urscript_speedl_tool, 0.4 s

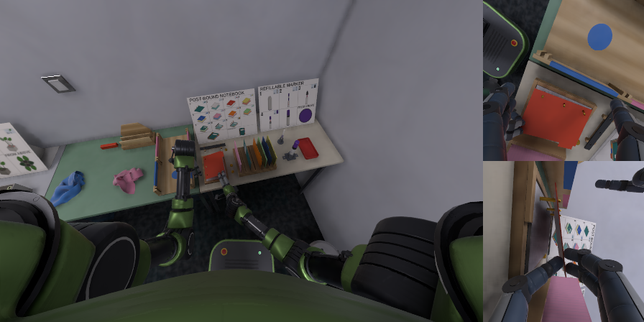R -110 825 418, -41 0 91, -20 -98 -9, 0, tips 0 -8 145, 12 9 146, -12 9 146. L -265 747 438, 0 100 0, -55 0 83, 126, tips 0 75 145, 12 -74 147, -12 -74 147. Base. Head 2 58. Camera 1648, 0 85 52, 100 0 0

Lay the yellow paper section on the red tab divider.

speedl(in_tool([0.001, 0.001, -0.009, 0.05, -0.01, 0.00]), a=5) # right
rq_move(247) # right
set_thumb([0.000, -0.002, 0.000]) # right
set_index([0.000, 0.004, 0.001]) # right
set_middle([0.000, 0.002, 0.000]) # right
speedl(in_tool([0.000, 0.000, 0.000, 0.00, 0.00, 0.00]), a=5) # left
rq_move(0) # left
set_thumb([0.000, 0.000, 0.000]) # left
set_index([0.000, 0.000, 0.000]) # left
set_middle([0.000, 0.000, 0.000]) # left
set_base([0.000, 0.000, 0.000])
set_head([0.00, 0.00])
